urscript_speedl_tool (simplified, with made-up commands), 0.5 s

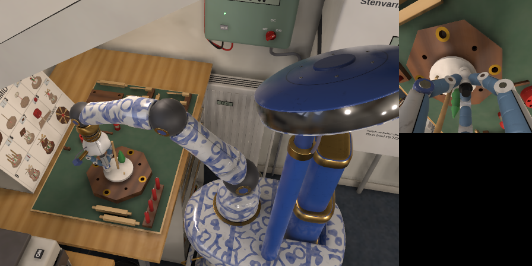R -324 1165 841, 10 100 2, -48 3 88, 11, tips 0 -15 146, 13 6 146, -9 6 146. Base. Camera 2062, 0 77 64, 100 0 0

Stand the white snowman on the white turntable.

speedl(in_tool([0.000, 0.000, -0.004, 0.00, 0.00, 0.00]), a=5)
rq_move(255)
set_thumb([0.000, -0.002, 0.002])
set_index([0.004, 0.002, 0.002])
set_middle([-0.002, 0.001, 0.002])
set_base([0.000, 0.000, 0.000])
